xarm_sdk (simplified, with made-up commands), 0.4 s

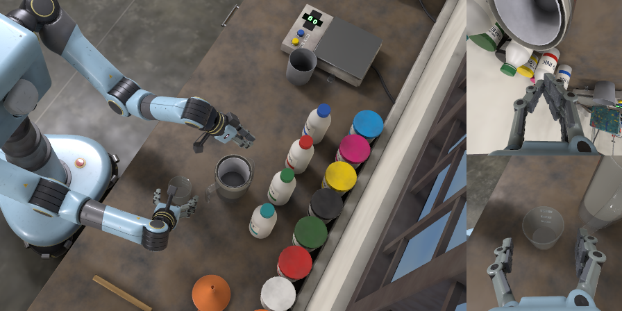R 625 39 78, -17 72 -67, 97 24 1, 95. L 746 248 216, 60 30 -74, -70 64 -31, 0. Camera 947 -414 1720, -14 37 -92, 87 49 7
right.set_servo_cartesian([625.2, 38.8, 77.6, 178.8, -47.7, 104.8])
right.set_gripper_position(776)
left.set_servo_cartesian([746.1, 248.0, 216.0, -157.0, 36.7, -118.2])
left.set_gripper_position(0)

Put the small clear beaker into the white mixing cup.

right.set_servo_cartesian([615.8, -34.2, 107.8, 179.4, -48.3, 92.4])
right.set_gripper_position(850)
left.set_servo_cartesian([745.8, 247.8, 216.2, -157.1, 36.6, -118.2])
